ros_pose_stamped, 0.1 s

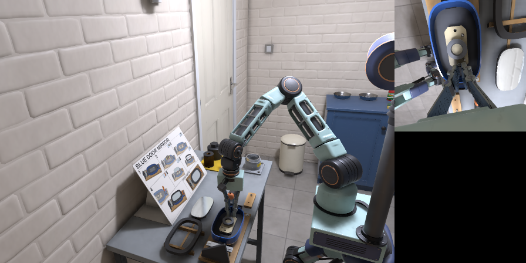R 395 145 869, 0 0 -100, 98 19 0, 8. Base. Camera 107 967 1601, 42 -82 -40, -90 -43 -6
pose: {position: {x: 0.3952, y: 0.1449, z: 0.8691}, orientation: {x: -0.637, y: -0.771, z: 0.001, w: 0.002}}
gripper: {position: 0.0080}
base: {forward: 0.0000, left: 0.0000, turn_left: 0.000}

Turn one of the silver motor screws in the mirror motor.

pose: {position: {x: 0.3911, y: 0.1448, z: 0.8691}, orientation: {x: -0.791, y: -0.612, z: 0.000, w: 0.002}}
gripper: {position: 0.0068}
